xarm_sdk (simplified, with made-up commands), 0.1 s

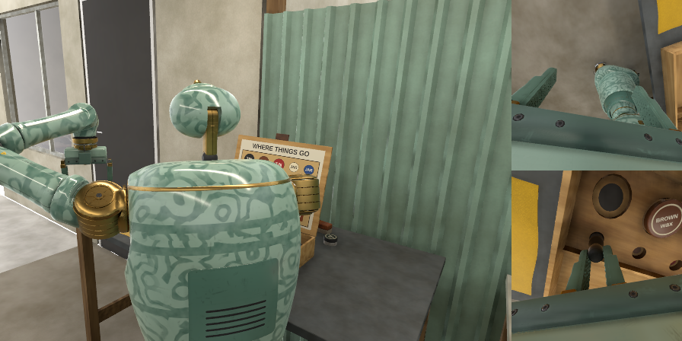R 564 -128 79, 1 -1 -100, -39 -92 0, 20. L 449 307 289, 0 0 -100, 0 -100 0, 110. Base. Camera -672 169 599, 91 -34 -23, -34 -94 4
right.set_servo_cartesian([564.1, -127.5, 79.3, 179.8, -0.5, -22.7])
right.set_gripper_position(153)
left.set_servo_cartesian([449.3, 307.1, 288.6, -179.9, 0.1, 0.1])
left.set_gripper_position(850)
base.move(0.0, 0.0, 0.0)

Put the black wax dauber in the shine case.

right.set_servo_cartesian([563.8, -128.0, 75.7, 179.9, -0.5, -22.7])
right.set_gripper_position(108)
left.set_servo_cartesian([449.0, 306.9, 288.7, -179.9, 0.1, 0.1])
base.move(0.0, -0.1, 0.0)
